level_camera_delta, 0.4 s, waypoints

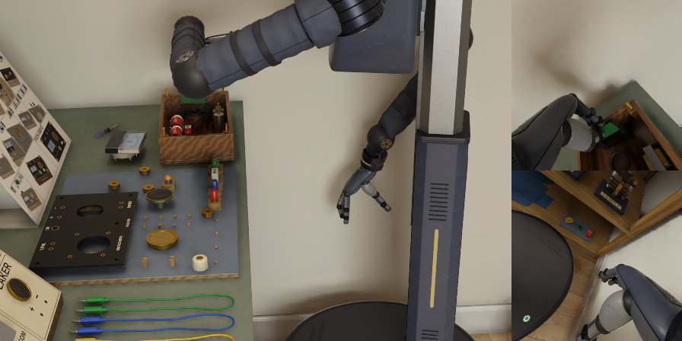R 259 1125 2025, 33 94 -4, -93 33 12, 96, tips 15 -12 123, 21 106 124, 4 106 125, -13 107 122, -28 104 102. L -182 745 2018, -7 99 10, 10 11 -99, 0, tips 15 -40 124, 24 -52 126, 6 -53 125, -10 -43 56, -22 -42 51. Base. Camera 1658, -2 44 90, 100 4 0

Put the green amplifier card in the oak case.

R500500500t500500500i500500500r500500500 L502504499501500499500t501490496i499505498m499505497r500500500l501501501 B500500500
